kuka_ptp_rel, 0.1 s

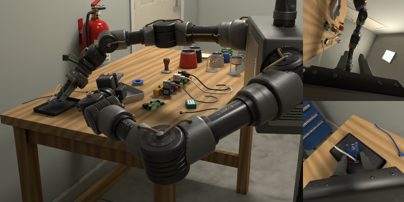R joints 86 29 -95 44 -39 13 -99, 824 -298 43, 60 37 -71, 51 -86 -2, 39. L joints 69 38 -72 96 -17 43 -9, 531 30 215, -18 -98 6, 17 3 99, 32. Torso joints 638. Base. Camera 318 1320 634, 9 -93 -35, -100 -9 -1

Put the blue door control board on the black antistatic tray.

R: PTP_REL {A1 -0.53, A2 -0.22, A3 -0.06, A4 -0.45, A5 0.50, A6 0.10, A7 -0.18}
R: GRIP(0.0)
